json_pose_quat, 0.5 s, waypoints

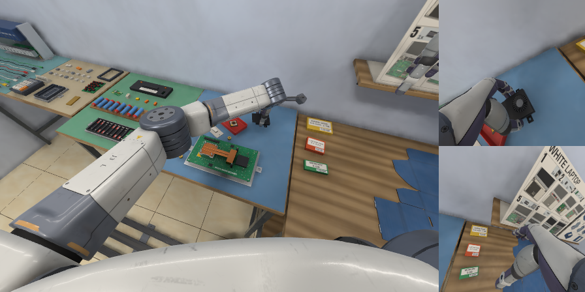R 411 -450 357, 0 0 -100, 62 -79 0, 96, tips 15 -12 123, 21 106 124, 4 106 125, -13 107 122, -28 104 102. L 614 -229 63, 0 0 -100, -99 16 0, 54, tips 15 -12 124, 24 -80 125, 6 -80 125, -10 -43 56, -22 -41 51. Base. Head -5 54. Camera 123 -6 551, 59 -5 -81, -9 -100 0
{"right": {"position": [0.411, -0.450, 0.357], "rotation": [0.001, -0.945, -0.327, -0.001], "gripper": 0.096, "thumb": [0.015, -0.012, 0.123], "index": [0.021, 0.106, 0.124], "middle": [0.004, 0.106, 0.125], "ring": [-0.013, 0.107, 0.122], "little": [-0.028, 0.104, 0.102]}, "left": {"position": [0.614, -0.229, 0.063], "rotation": [0.001, -0.647, 0.763, 0.002], "gripper": 0.054, "thumb": [0.015, -0.012, 0.124], "index": [0.024, -0.080, 0.125], "middle": [0.006, -0.080, 0.125], "ring": [-0.010, -0.043, 0.056], "little": [-0.022, -0.041, 0.051]}, "base": [0.000, 0.000, 0.000], "head": [-0.089, 0.941]}

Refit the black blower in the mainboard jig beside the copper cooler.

{"right": {"position": [0.410, -0.450, 0.366]}, "left": {"position": [0.614, -0.229, 0.073], "rotation": [0.000, -0.647, 0.762, 0.003], "gripper": 0.039, "thumb": [0.018, -0.049, 0.115], "index": [0.022, -0.059, 0.121], "middle": [0.006, -0.061, 0.120], "ring": [-0.011, -0.042, 0.057], "little": [-0.021, -0.041, 0.051]}}
